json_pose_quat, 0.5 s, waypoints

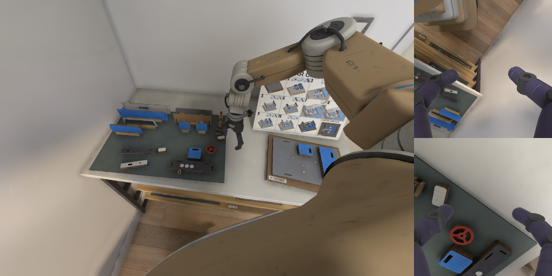R 398 -359 80, 0 0 -100, -100 2 0, 71, tips 0 -44 146, 0 43 146. L 180 297 503, 0 1 -100, 4 100 1, 60, tips 0 39 146, 0 -38 146. Base. Head -31 52. Camera 80 -40 650, 53 -32 -78, -52 -85 0
{"right": {"position": [0.398, -0.359, 0.080], "rotation": [0.000, -0.699, 0.715, 0.001], "gripper": 0.071, "thumb": [0.000, -0.044, 0.146], "index": [0.000, 0.043, 0.146]}, "left": {"position": [0.180, 0.297, 0.503], "rotation": [0.001, 0.021, 1.000, 0.004], "gripper": 0.060, "thumb": [0.000, 0.039, 0.146], "index": [0.000, -0.038, 0.146]}, "base": [0.000, 0.000, 0.000], "head": [-0.549, 0.900]}

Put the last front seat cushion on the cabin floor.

{"right": {"position": [0.446, -0.232, 0.076], "rotation": [-0.002, -0.919, 0.395, 0.000], "index": [0.000, 0.043, 0.147]}, "left": {"position": [0.180, 0.298, 0.503], "rotation": [0.001, 0.021, 1.000, 0.003]}}
